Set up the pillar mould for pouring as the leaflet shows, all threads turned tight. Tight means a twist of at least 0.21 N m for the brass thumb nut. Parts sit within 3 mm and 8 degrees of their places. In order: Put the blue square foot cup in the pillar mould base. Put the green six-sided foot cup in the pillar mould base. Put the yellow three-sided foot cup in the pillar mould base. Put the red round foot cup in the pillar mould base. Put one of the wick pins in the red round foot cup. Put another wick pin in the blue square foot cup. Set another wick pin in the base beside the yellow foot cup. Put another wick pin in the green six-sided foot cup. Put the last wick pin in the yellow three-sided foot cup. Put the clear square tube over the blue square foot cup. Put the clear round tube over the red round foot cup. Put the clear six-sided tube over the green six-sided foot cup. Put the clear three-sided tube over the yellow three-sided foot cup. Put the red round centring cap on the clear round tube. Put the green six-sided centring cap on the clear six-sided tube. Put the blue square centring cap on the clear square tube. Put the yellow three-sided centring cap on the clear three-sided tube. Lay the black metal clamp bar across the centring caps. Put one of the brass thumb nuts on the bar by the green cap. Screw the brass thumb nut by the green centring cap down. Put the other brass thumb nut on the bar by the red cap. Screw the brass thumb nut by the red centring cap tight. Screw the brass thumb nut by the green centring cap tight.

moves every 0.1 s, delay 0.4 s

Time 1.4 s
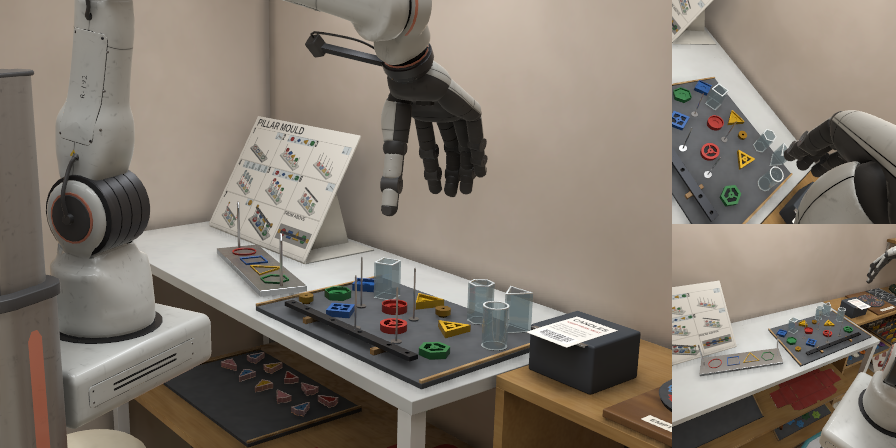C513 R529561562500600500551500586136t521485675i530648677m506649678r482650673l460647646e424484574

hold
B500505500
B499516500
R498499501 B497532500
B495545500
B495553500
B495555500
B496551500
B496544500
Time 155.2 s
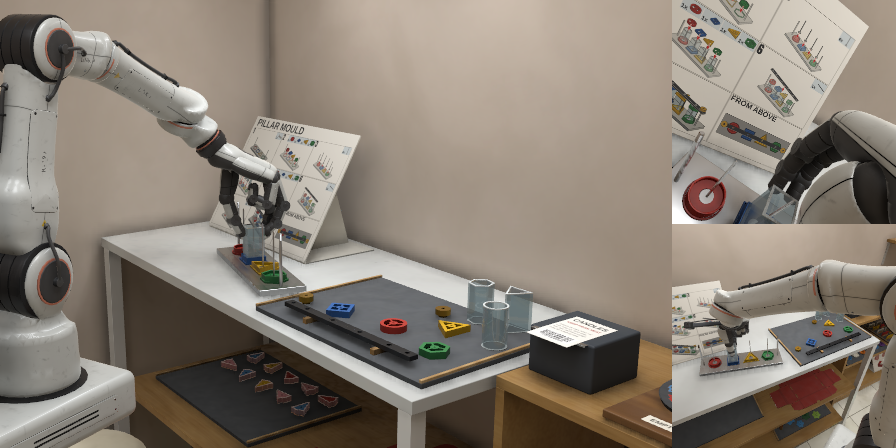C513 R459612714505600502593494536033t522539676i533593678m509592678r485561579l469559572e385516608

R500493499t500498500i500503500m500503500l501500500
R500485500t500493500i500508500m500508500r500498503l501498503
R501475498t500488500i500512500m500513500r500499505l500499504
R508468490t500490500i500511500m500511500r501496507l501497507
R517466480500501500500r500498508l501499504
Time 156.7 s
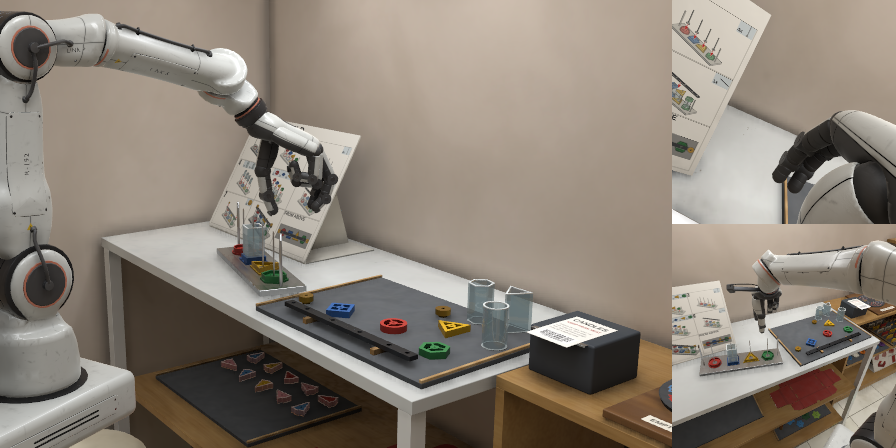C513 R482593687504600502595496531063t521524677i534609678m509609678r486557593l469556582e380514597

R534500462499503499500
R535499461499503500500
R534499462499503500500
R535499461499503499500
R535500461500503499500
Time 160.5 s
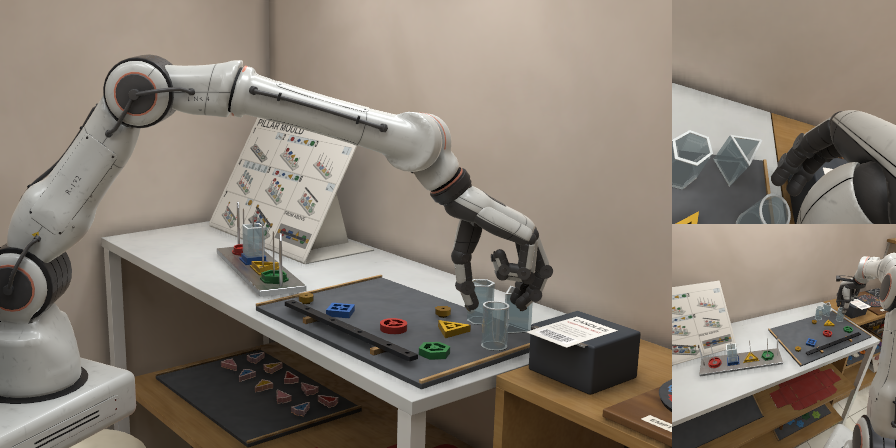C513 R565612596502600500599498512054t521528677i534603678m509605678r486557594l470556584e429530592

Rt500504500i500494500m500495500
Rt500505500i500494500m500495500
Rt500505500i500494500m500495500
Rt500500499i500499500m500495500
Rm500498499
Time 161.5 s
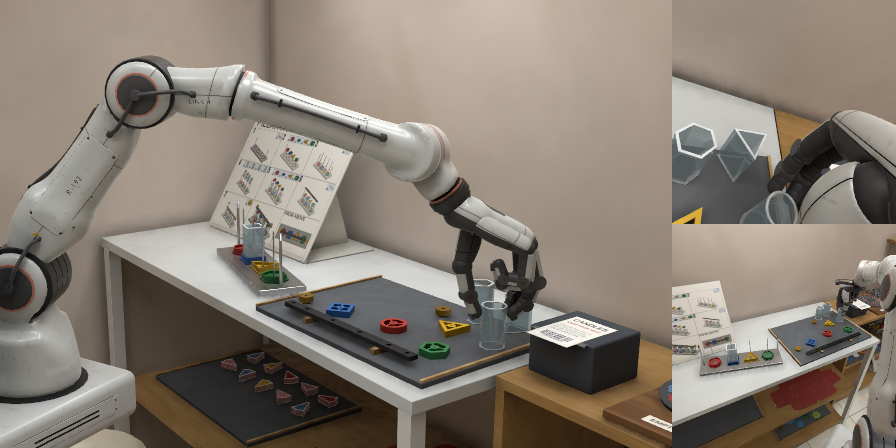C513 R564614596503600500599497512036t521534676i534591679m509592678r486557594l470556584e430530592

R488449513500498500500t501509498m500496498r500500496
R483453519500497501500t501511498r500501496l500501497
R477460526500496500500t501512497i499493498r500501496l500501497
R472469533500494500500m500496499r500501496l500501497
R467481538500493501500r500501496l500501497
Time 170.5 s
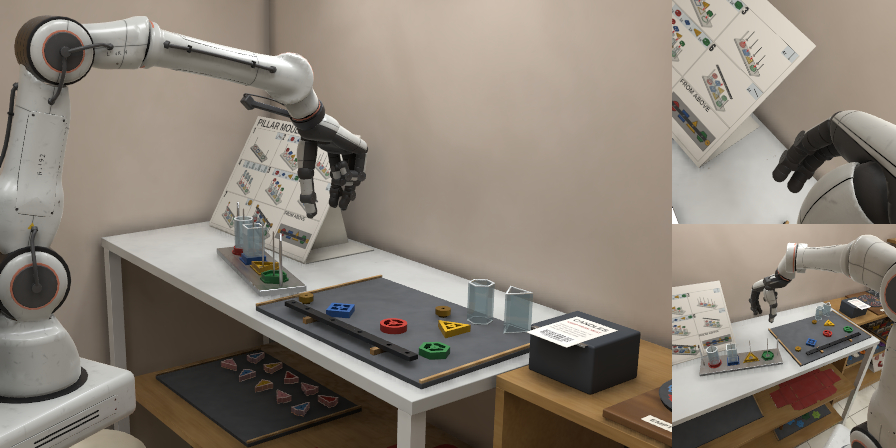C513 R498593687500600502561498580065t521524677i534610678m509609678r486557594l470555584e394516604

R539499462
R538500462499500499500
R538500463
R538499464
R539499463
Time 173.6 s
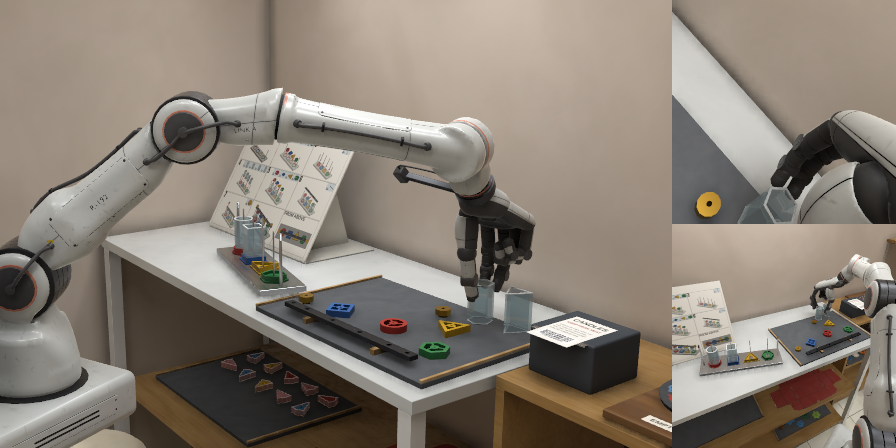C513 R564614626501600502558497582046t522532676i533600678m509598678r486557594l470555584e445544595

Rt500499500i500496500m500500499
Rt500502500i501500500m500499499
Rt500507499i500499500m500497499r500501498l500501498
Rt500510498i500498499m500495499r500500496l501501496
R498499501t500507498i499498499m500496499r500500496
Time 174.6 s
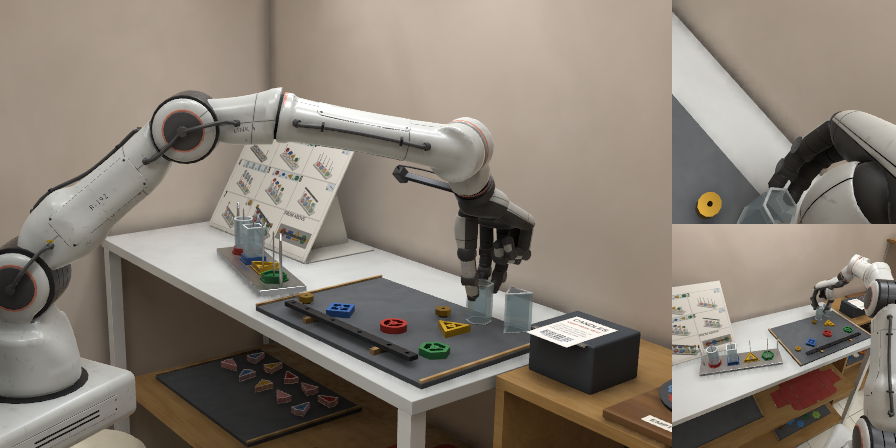C513 R563614626501600502558497582035t522536676i534594678m509591678r486557590l470556581e445544595

R498475500t500509498r500501496l500501497
R496462501i500496499r499501496l500501497
R492454503
R487451507r499502498l500501498
R480452511500501500500t500509498m500495498
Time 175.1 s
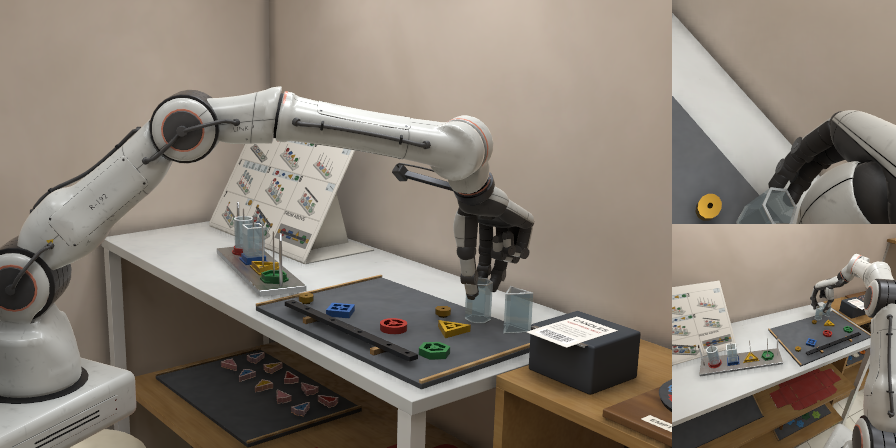C513 R563614626501600502558497582034t522536677i533594678m509590678r486557585l470558576e444543595

R472460515t500510498i499495499r500502499
R466468519r500502499
R461478523
R457487525
R454494526500501500500
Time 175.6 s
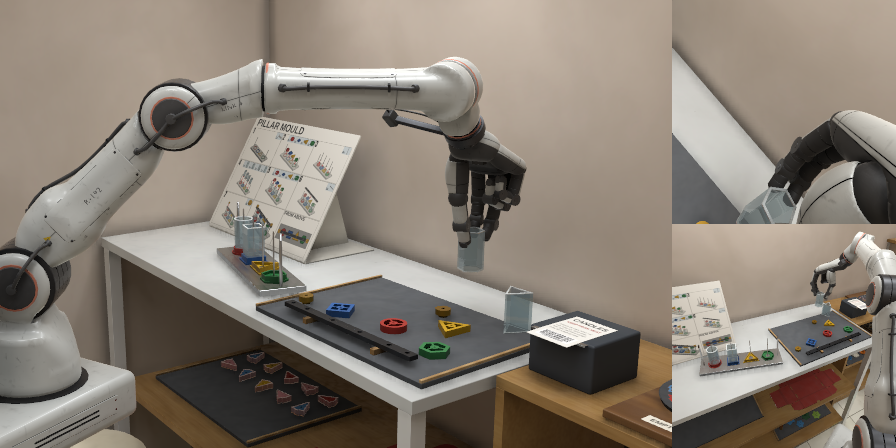C513 R558589629502600503558497581034t522537677i534593678m509590678r486559580l469560572e439538596

R454497525
R453498526
R454499526500500501500
R455499526
R455499526500501501500
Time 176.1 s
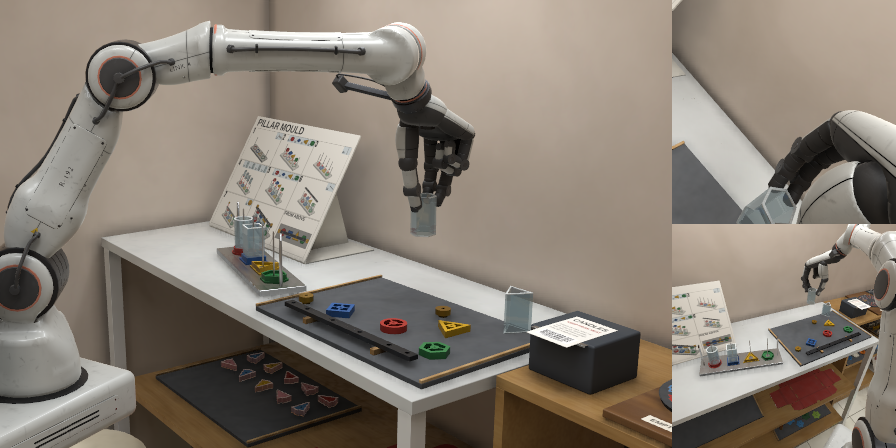C513 R537579641502600502559497580033t522537677i534593678m509590678r486561579l469560572e418524599

R455499526
R455499525
R456499525500500501500
R455499526
R456500525500501501500
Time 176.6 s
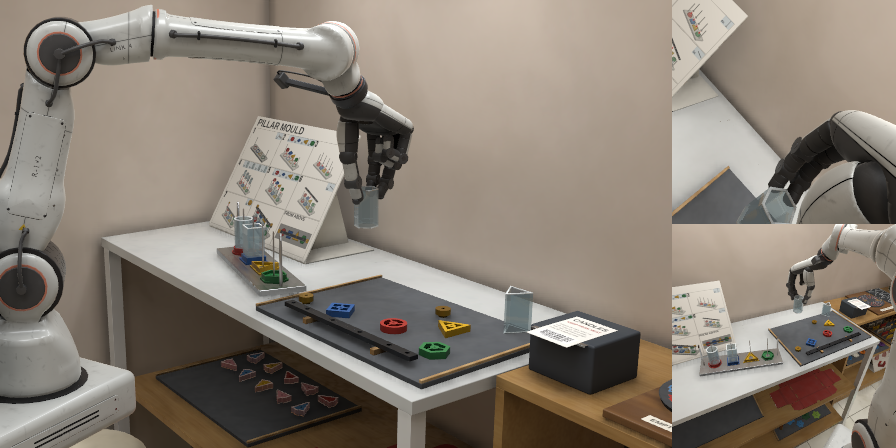C513 R512579656502600502561497580033t522537677i534593678m509590678r486561579l469560572e395516599

R456501524
R459504523
R463508521
R471516517
R480524512
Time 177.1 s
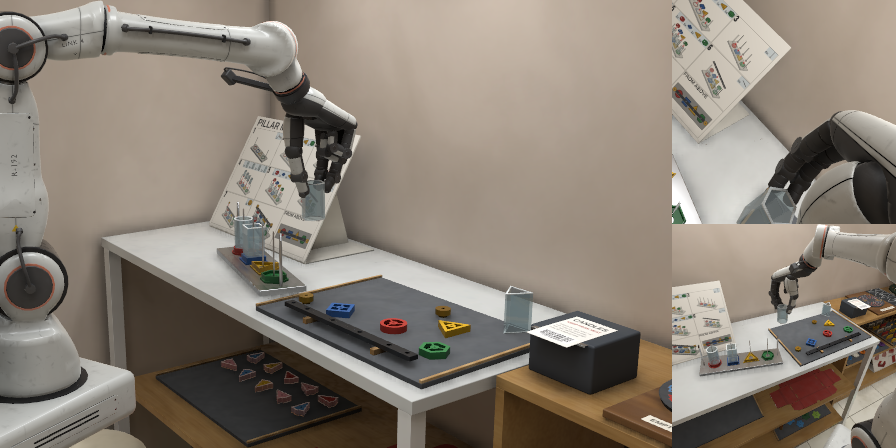C513 R488579670502600502562497579033t522537677i534593678m509590678r486561579l469560572e378514595

R490531505
R497535501
R500536499501501500500
R501535499
R500528499
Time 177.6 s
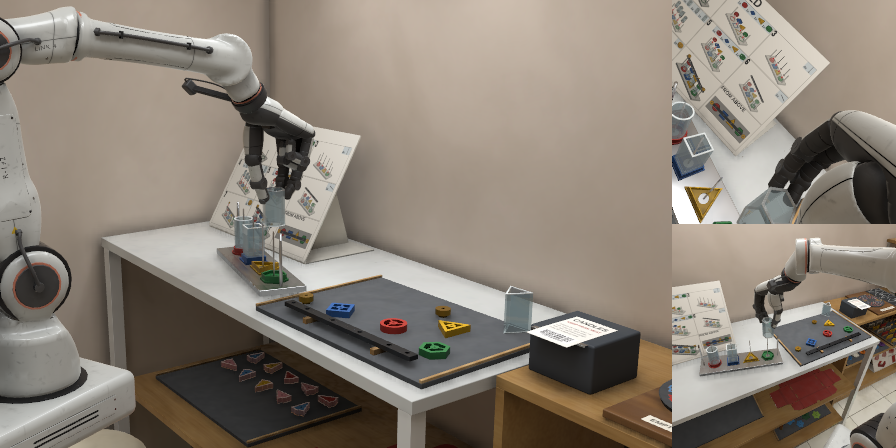C513 R471587680502600501562498578033t522537677i534593678m509590678r486561579l469560572e371515589

R500521500
R500511500
hold
Rt501510498
hold
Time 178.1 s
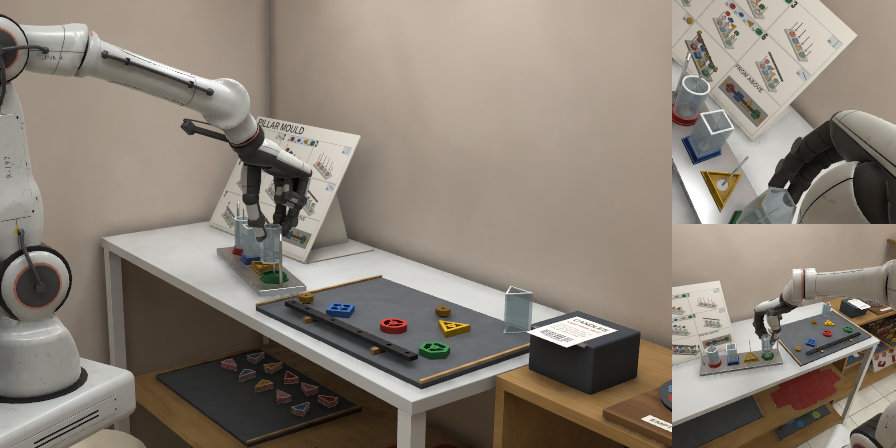C513 R470605681501600502563498578033t522537677i534593678m509590678r486561579l469560572e373515591

hold
hold
hold
R501500499
hold
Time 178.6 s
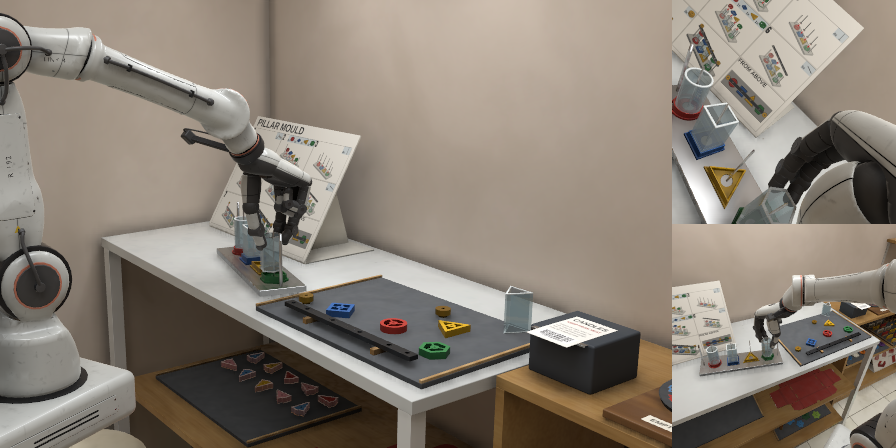C513 R470608681502600502563497578033t522537677i534593678m509590678r486561579l469560572e374515591

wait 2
R500500500499499499500
R500500501499497498500
R500501501498497498500
R500501501498497498500
R501500501499497498500
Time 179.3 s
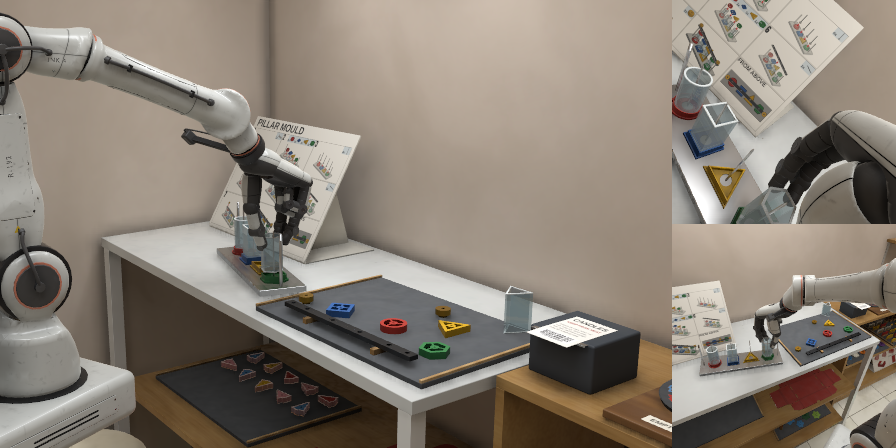C513 R470608681502600502562497578033t522537677i534593678m509590678r486561579l469560572e374515591

R501500500499498498500
R500502500
R499504500500499500500
R499503499
R499501499
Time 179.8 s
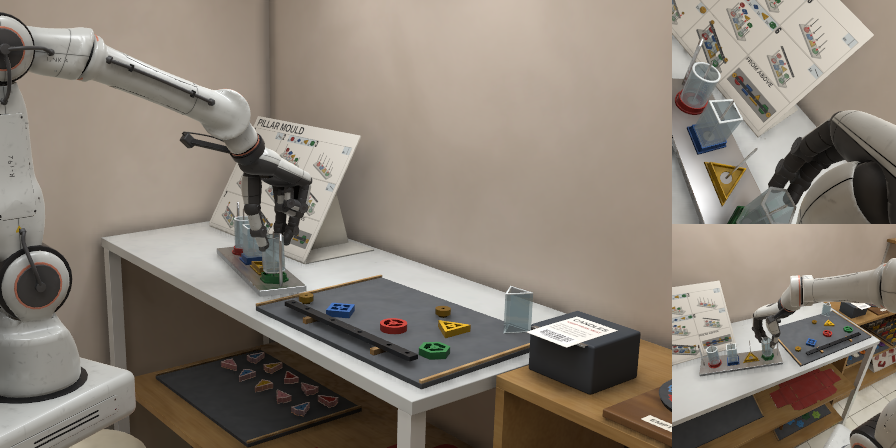C513 R471609681506600499558497581033t522537677i534593678m509590678r486561579l469560572e374515592

R499500499500500501500
R500501500499500502500
R502502500499500503500
R502503501499500502500
R502503500
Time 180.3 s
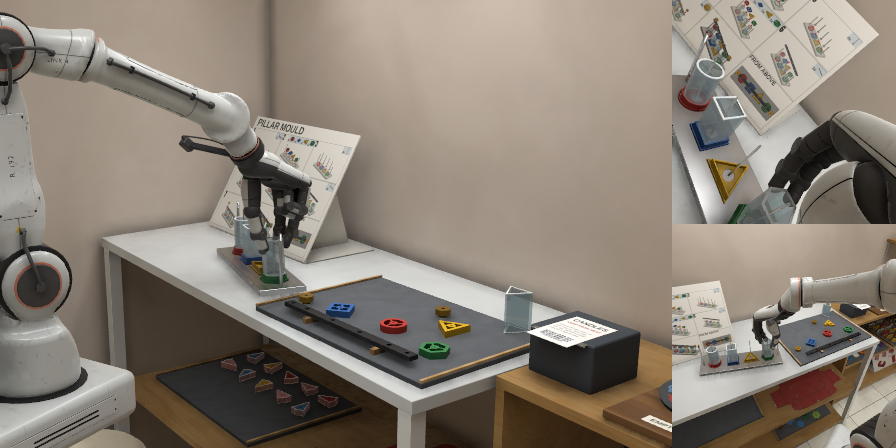C513 R471610681506600499557498582033t522537677i534593678m509590678r486561579l469560572e375515592

R501502500
hold
hold
Rt500505499i500498499m500498499
R500499500t501500500i500500501m500499500
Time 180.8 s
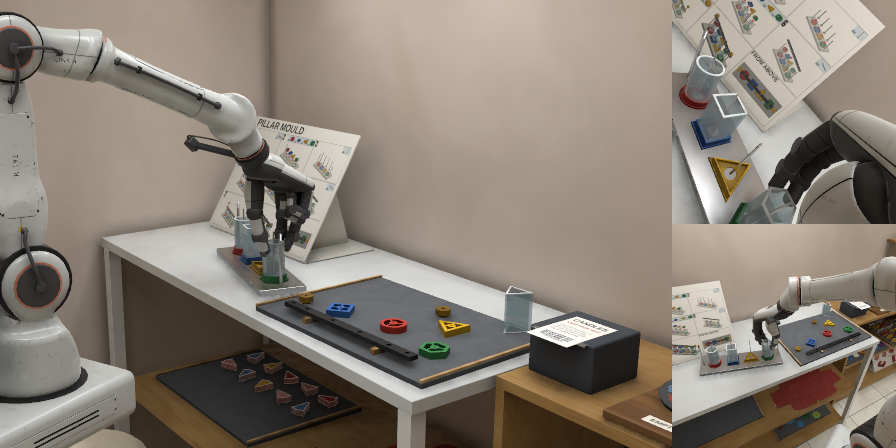C513 R471611681503600497557501582033t522537677i534593678m509590678r486561579l469560572e377514594

R500498500t500499500i500501500m500501500
R500498500t500498500i500502500m500502500
R500496500t500498500i500502500m500503500
R500493499t500497500i500503500m500503500
R500485499t499493500i500508500m500511500r500498505l501498504
R501476498500501501500t499492500i500509500m500512500l500498504
R510469493500504501500t499495500r500498510l501497508
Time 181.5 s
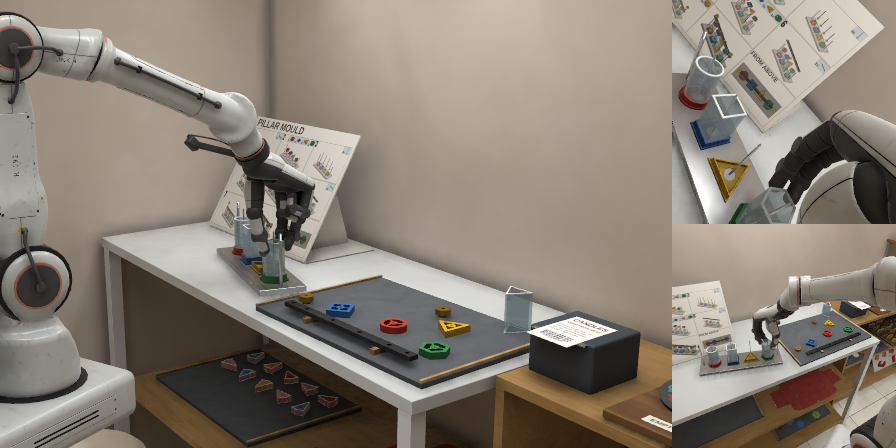C513 R471611681503600497557501582037t522535677i534595678m509592678r486561579l469560572e377514594

R522467486500508500500t500499500r500498507l500499505
R534474479500512500500r500500505l500500505
R541484474500514500500r500500503l500500502
R544493472500515499500r500500503l501500502
R545498472500516499500l501500502
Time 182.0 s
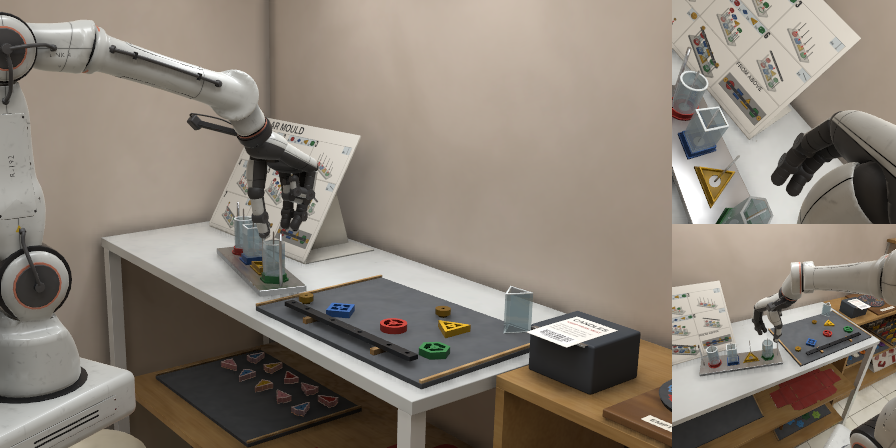C513 R474600679502600498560501580057t521527677i534605678m509605678r486558587l469557579e375514592

R544500473500516499500r500499502l501500502
R544500472500516499500l500499502
R545500471500516498500
R545500471500516498500l500499501
R545501472500516498500
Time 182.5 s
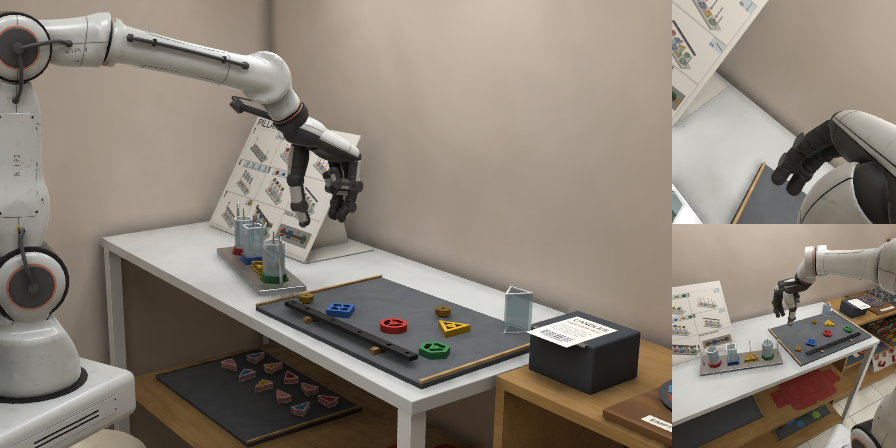C513 R496593665501600498580500560056t522528677i534605678m509605678r486558593l470557583e380514596

R543501473499516498500
R543500472499516498500
R545500472500516498500
R545500471500516499500
R545501472500516499500
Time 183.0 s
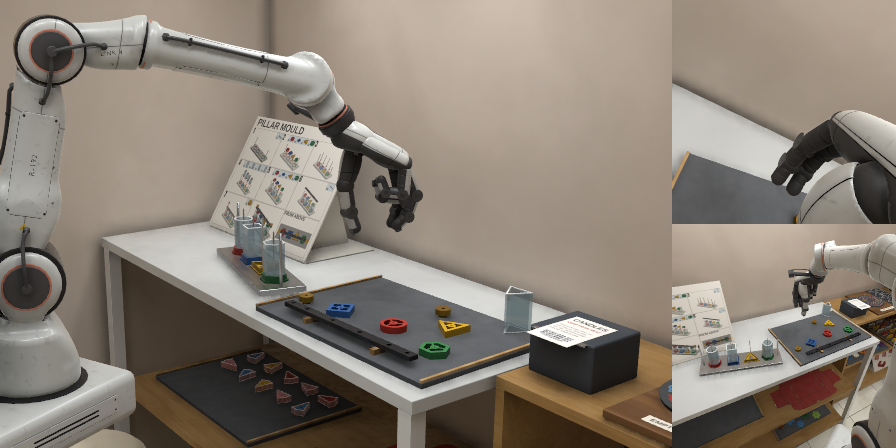C513 R521593650501600499594499534056t522528677i534605678m509605678r486557594l469555585e393516600

R544500472500516498500
R544501472499516498500
R544501472499515498500
R542504473500515498500
R539507476500514498500
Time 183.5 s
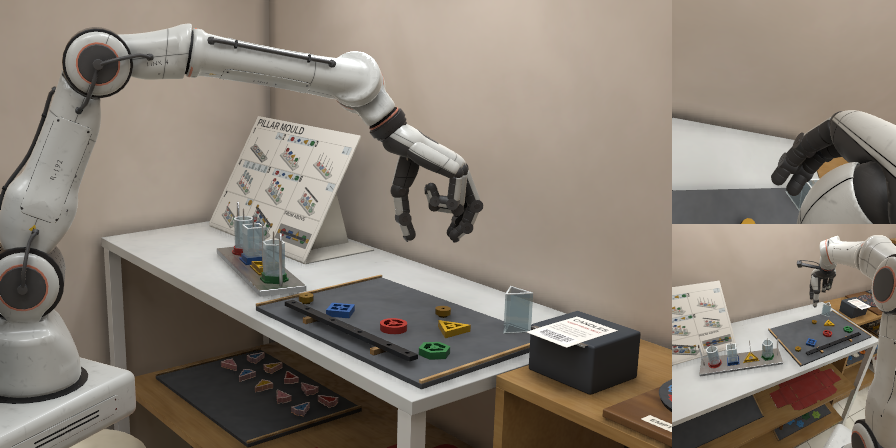C513 R545593634501600499600499504056t522528677i534605678m509605678r486557594l469555585e410520603

R537511477499513499500
R530517481499511499500
R524523485500509498500
R513523492500505498500
R505519496
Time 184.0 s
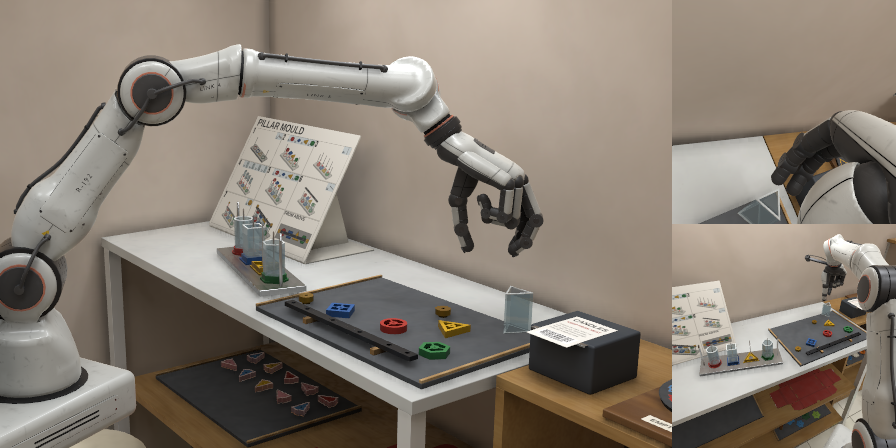C513 R568595620502600499597498476056t522528677i534605678m509605678r486557594l469555585e430531605

R500510499
hold
hold
hold
hold
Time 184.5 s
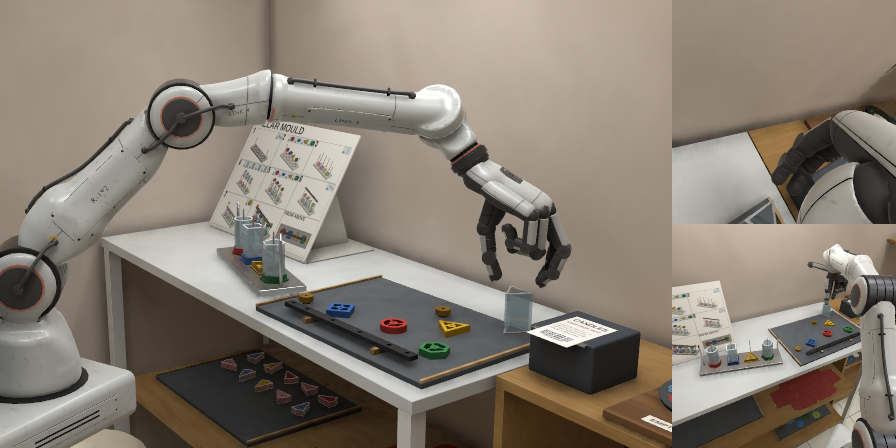C513 R577605614502600499594497465056t522528677i534605678m509605678r486557594l469555585e440540605

R498499500
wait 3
R498508500t500506500i500494500m500495500
R498517500
R499519500i500494500m500495500
R499514500t500504500i500494500m500495500
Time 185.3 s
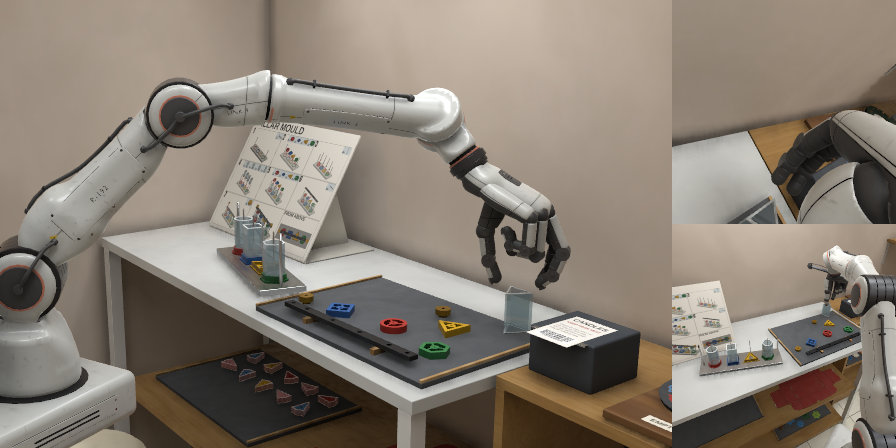C513 R577606614503600499594497465056t522528677i534605678m509605678r486557594l469555585e440540605

R499507500t500504500i500494500m500495500
Rt500504500i500494500m500495500
Rt499505500i500494500m500495500
Rt499505500i500494500m500495500
Rt500505500i500494500m500495500
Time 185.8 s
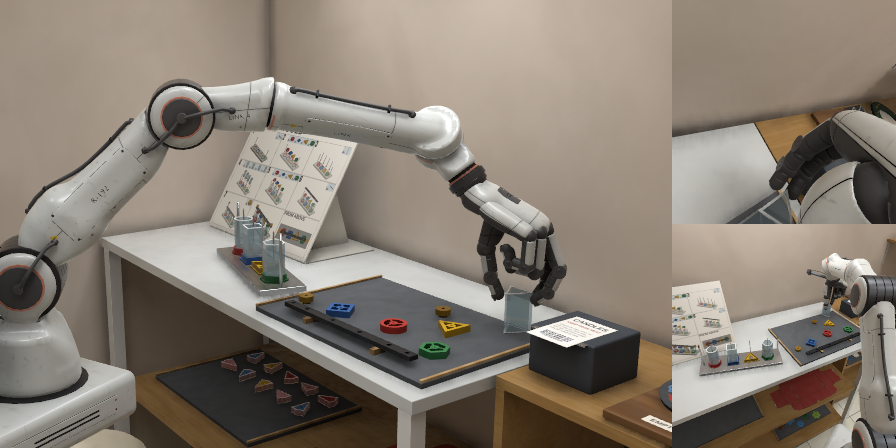C513 R577614614503600499594497465042t522534677i534597678m509598678r486557594l469555585e440540605

Rt500505500i500494500m500495500
Rt500500499i500496500m500495500
Rt500502499m500499499
Rt501507499i499497499m500499499r500500499l501500499
Rt501512498i499496499m500498499r500501496l501501497
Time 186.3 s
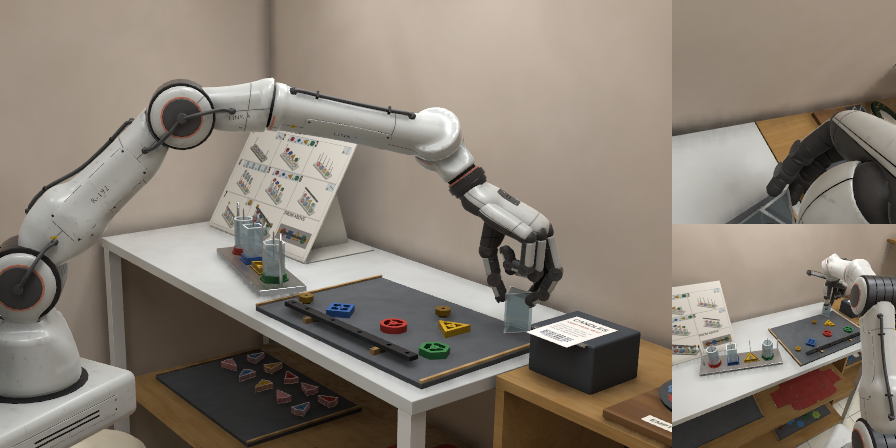C513 R577614614503600499594497465027t521541677i534588679m509591678r486557594l469555585e440540605

R498497500t501513497i499494498m500496498r500500496l501501496
R498486500m500495498r500500496l501501496
R498473500i498492498m500494498r500500496l501501496
R496459502r500500496
R492451505500499500500r500501496l500501497
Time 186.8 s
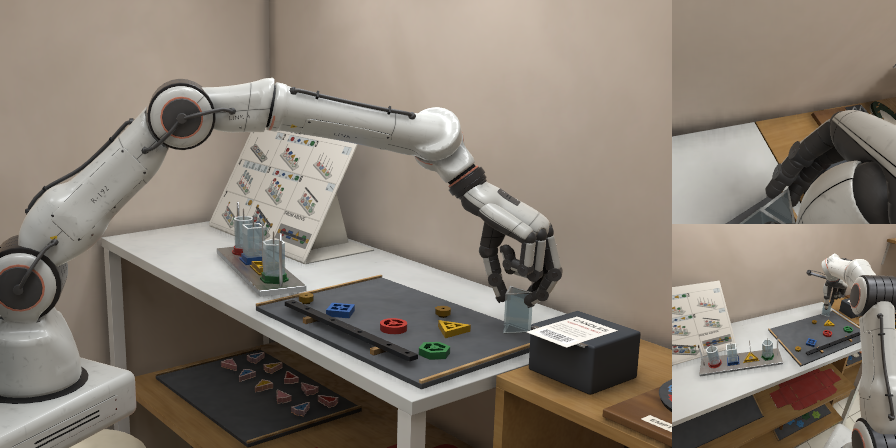C513 R577614614503600499594497465025t521542677i534586679m509590678r486557591l470556582e440540605

R486448510500498500500r500501496l500501497
R479452514500496501500
R471460520499494501500r499501496l500501497
R465469525500494500500
R459480529500493500500
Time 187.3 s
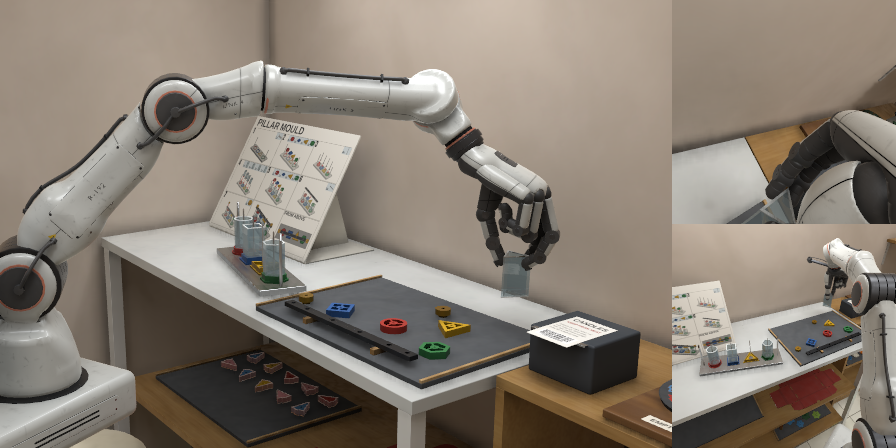C513 R575596616503600499594496466024t521542677i534585679m509589678r486558585l470558577e438538605

R457490530500492501500r500502498l500501498
R456496531500492501500
R455498532500492501500
R456499531500492501500
R455500532501492501500
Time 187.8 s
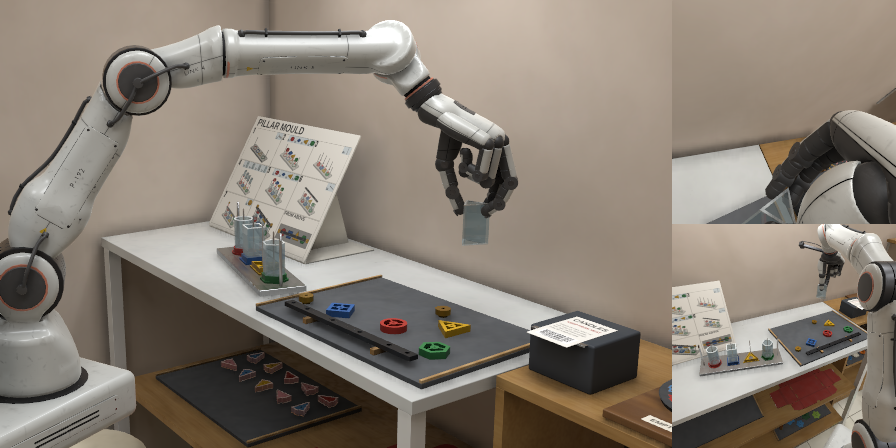C513 R557579629504600499597496477023t521542677i534585679m509589678r486558581l469559574e423527606

R455500532501492501500
R456500531500492501500
R455500532500491501500
R456499532501492502500
R457499531501492502500
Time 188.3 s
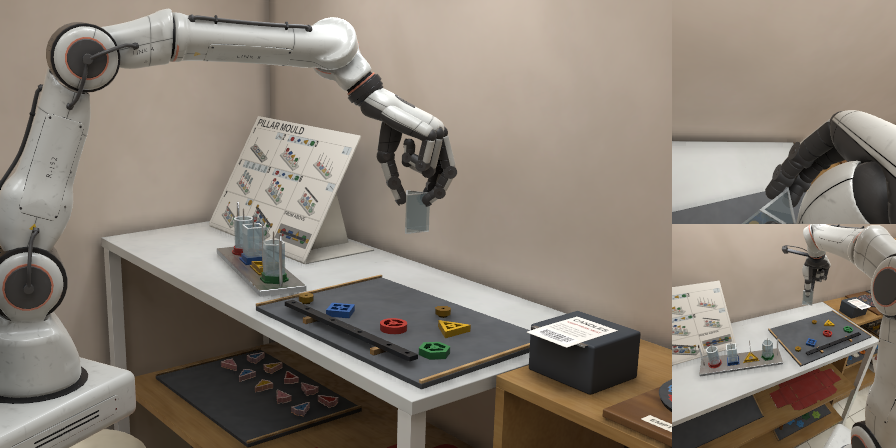C513 R533579646504600499600496492023t521542677i534585679m509589678r486560580l469560572e404519605

R456500532500492501500
R456500532500492501500
R456499532501492501500
R457499531501491501500
R457500531500491502500
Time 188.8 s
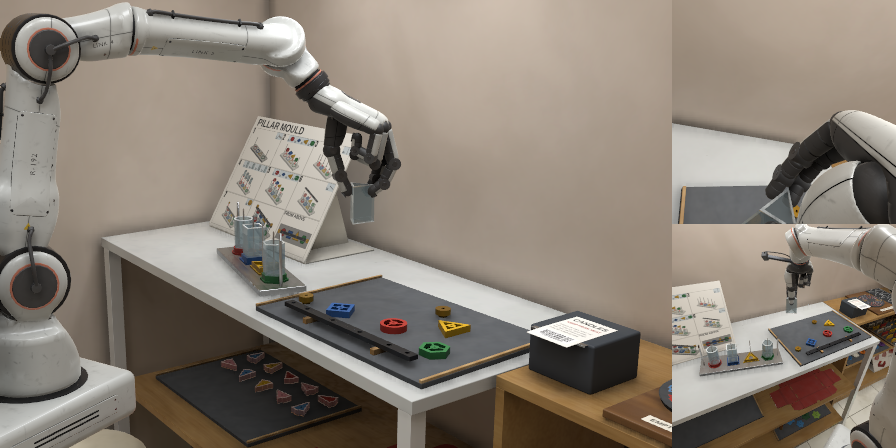C513 R510579664504600500600496507023t521542677i534585679m509589678r486560580l469560572e389515601

R457501531500492502500
R457502532501492501500
R459503530501492501500
R462507528500493502500
R469514523500494502500
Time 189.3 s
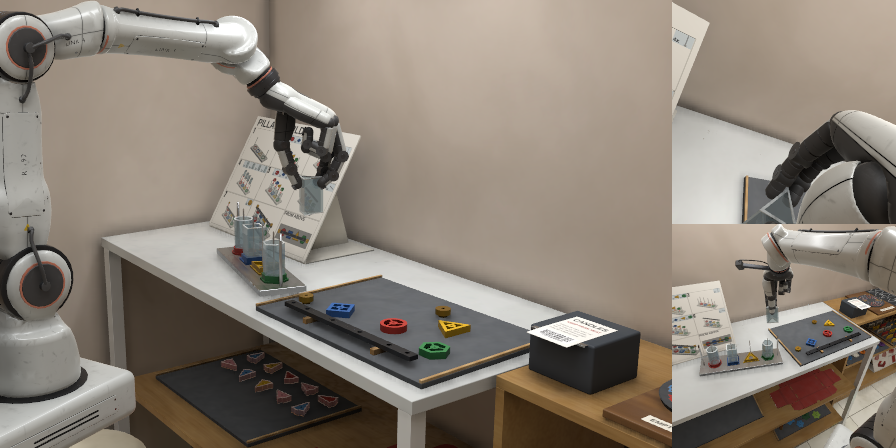C513 R486579681504600500597496522023t521542677i534585679m509589678r486560580l469560572e380514596

R476523518501495501500
R487530509
R496536503
R501538500
R501537499
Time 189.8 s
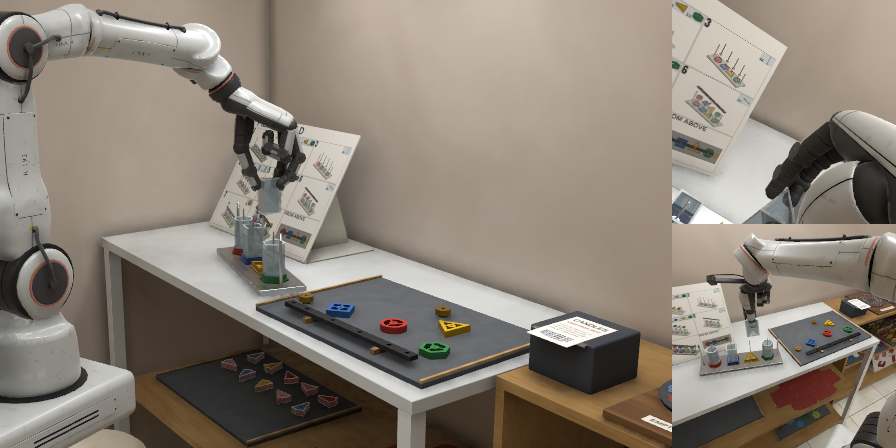C513 R467584696504600500594496535023t521542677i534585679m509589678r486560580l469560572e378514594

R500531499
R500522499
R500512499
hold
hold
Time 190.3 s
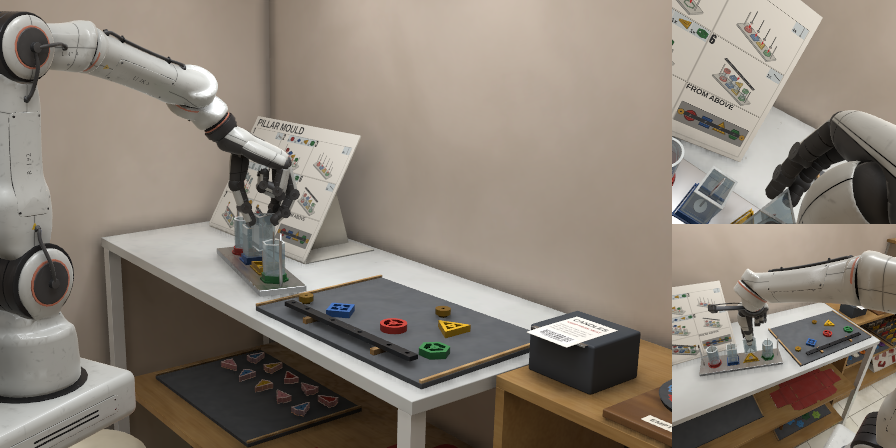C513 R465603698503600500593497536023t521542677i534585679m509589678r486560580l469560572e380514596

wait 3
R501499499
hold
hold
R500500499
hold
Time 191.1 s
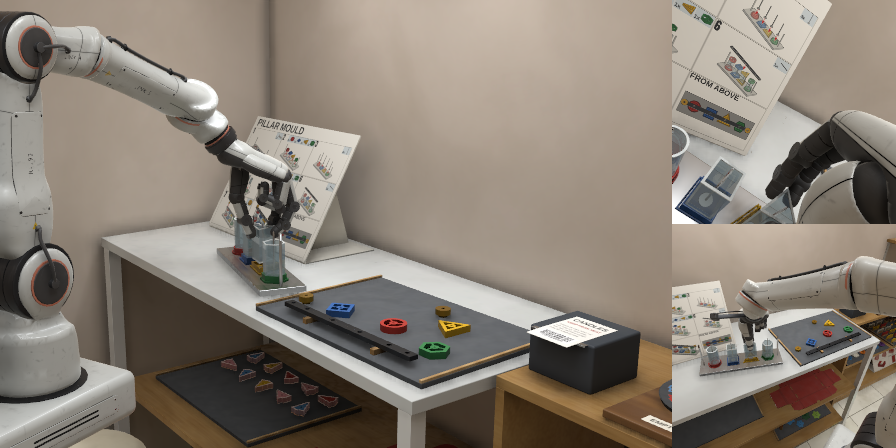C513 R465608698503600501593497536023t521542677i534585679m509589678r486560580l469560572e380514598

hold
R499501500500501498500
R499502500500501496500
R499503500
R499503500
R499503500t502511498i499493497r499501499
R499502500
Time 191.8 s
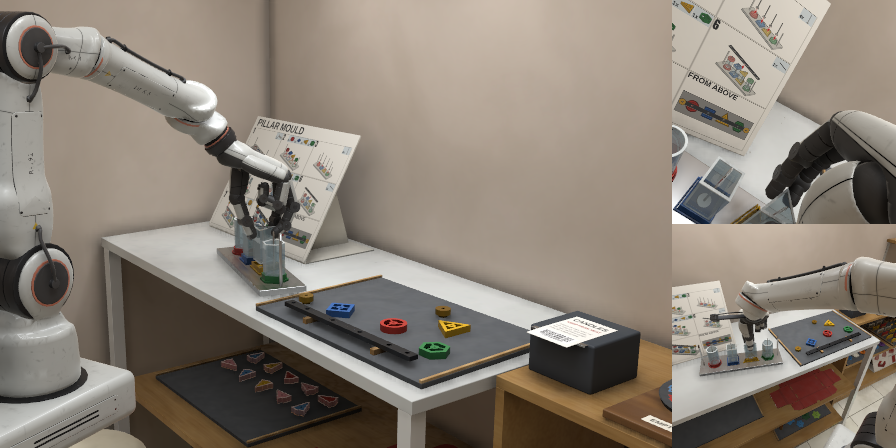C513 R465608698505600501594495535023t521542677i534585679m509589678r486560580l469560572e380514598

R499501500501500501500
R500501499502500502500
R502501498502500502500
R503502497502500502500
R502503498
